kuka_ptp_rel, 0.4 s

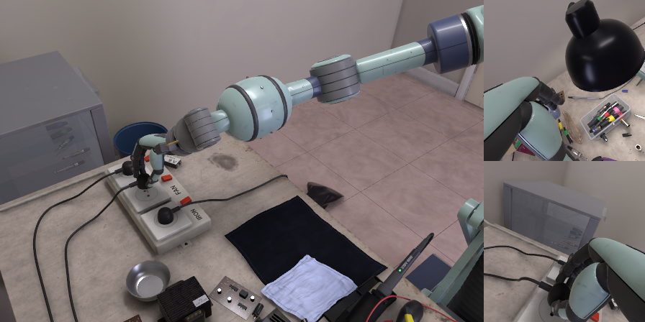R joints 61 40 -46 45 14 -70 98, 704 -598 92, 33 -10 -94, 5 -99 12, 24, tips 15 26 124, 24 64 125, 6 65 125, -10 42 56. L joints 67 70 -46 116 67 -85 39, 529 353 292, 0 0 -100, -100 0 0, 96, tips 15 12 123, 21 -106 124, 4 -106 125, -13 -107 122. Torso joints 363. Camera 953 65 704, -48 -60 -64, -79 61 1

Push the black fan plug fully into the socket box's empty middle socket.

R: PTP_REL {A1 0.06, A2 -1.04, A3 -0.39, A4 -1.63, A5 -1.10, A6 0.11, A7 1.07}
R: GRIP(9.4)
L: PTP_REL {A1 0.00, A2 0.04, A3 0.02, A4 0.07, A5 0.02, A6 -0.01, A7 0.03}
